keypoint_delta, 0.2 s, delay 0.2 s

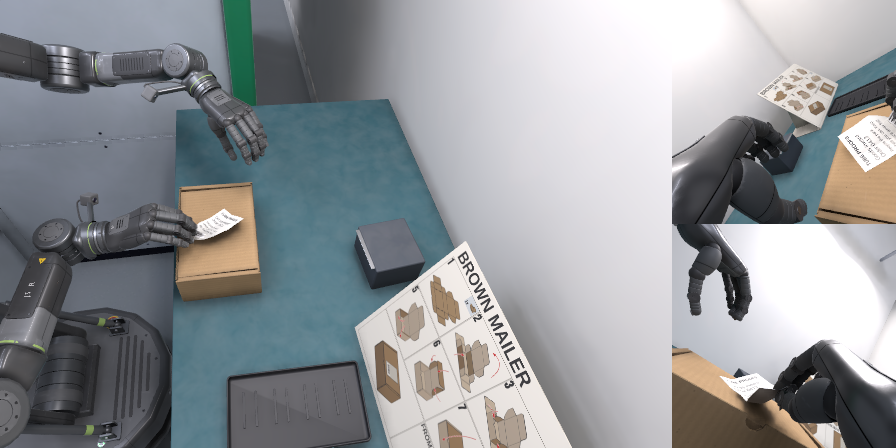R -223 704 510, 85 51 14, 51 -86 8, 0, tips 14 48 122, 20 56 124, 4 59 124, -12 52 121, -27 57 110. L -138 645 666, 37 85 -38, -59 53 61, 60, tips 15 -9 124, 21 -84 125, 4 -84 125, -12 -84 122, -28 -87 109. Base. Camera 1671, 7 79 61, 100 -9 0

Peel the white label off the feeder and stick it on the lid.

R501489500505492501503491501t503512495i499487494m501494497r500501500l500500500 L500500500498502503503498497t500500500i500500500m500500500r500500500l500501500 B500500500
